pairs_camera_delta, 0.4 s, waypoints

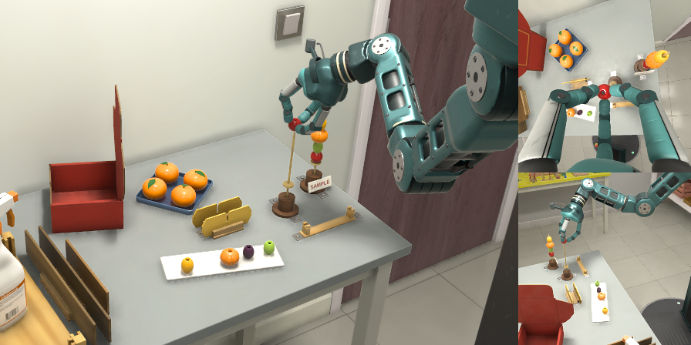R 78 -103 1712, -40 59 70, 90 40 17, 18, tips 0 -18 153, 15 9 153, -14 8 152. Camera 1047, 7 -84 -54

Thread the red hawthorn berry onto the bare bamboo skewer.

position x=-3 y=+42 z=+27 rotation rx=+0.4 ry=+0.1 rz=-0.2 grip=-15 thumb thumb_x=+0 thumb_y=+7 thumb_z=-3 index index_x=-7 index_y=-7 index_z=-4 middle middle_x=+5 middle_y=-3 middle_z=-3
